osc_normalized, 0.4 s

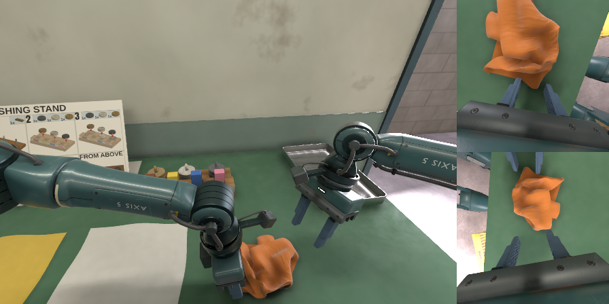R 392 -208 97, -11 25 -96, 93 38 -1, 53. L 344 -44 33, 0 -17 -99, -100 -1 0, 47. Base. Head -6 31. Camera 119 -9 471, 85 -9 -52, -10 -99 0

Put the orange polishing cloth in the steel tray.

[-0.128, -0.057, 0.000, -0.025, -0.010, -0.416, 0.09, 0.001, -0.014, -0.062, 0.000, 0.000, 0.000, 0.15, 0.000, 0.000, 0.000, 0.000, 0.000]
